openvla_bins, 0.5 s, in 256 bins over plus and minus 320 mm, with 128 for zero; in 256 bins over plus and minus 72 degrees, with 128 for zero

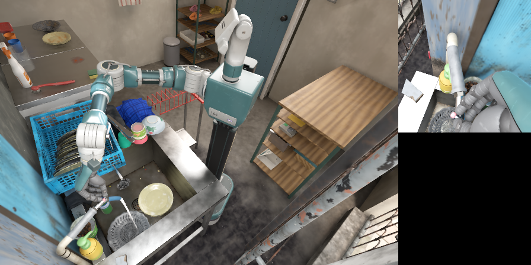R -324 209 698, 34 70 62, -83 54 -15, 4, tips 17 42 123, 21 61 126, 3 60 125, -12 54 122, -28 56 109. Base. Camera 1251, 9 -66 -75

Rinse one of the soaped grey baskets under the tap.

128 128 128 128 128 128 138 128 120 128 128 134 128 128 134 128 128 137 128 128 136 128 128 128 128
